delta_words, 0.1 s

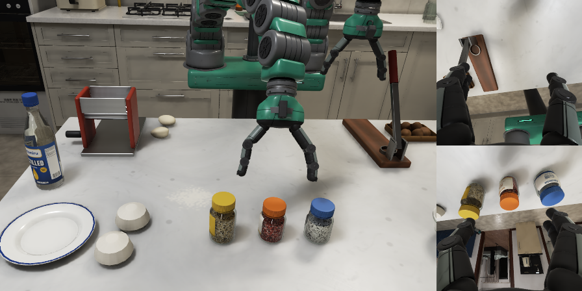R 127 364 567, -4 85 -52, 100 0 -8, 121, tips 0 -69 146, 12 69 147, -12 68 147. L 370 255 900, 0 100 0, -99 0 17, 126, tips 0 75 145, 12 -74 147, -12 -74 147. Camera 510, 1 48 88, 100 -3 0

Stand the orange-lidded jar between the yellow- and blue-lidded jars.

R up 46 away 15 tipaway 0 open 5t500494500i500505500m500506500 L right 0 tipaway 0
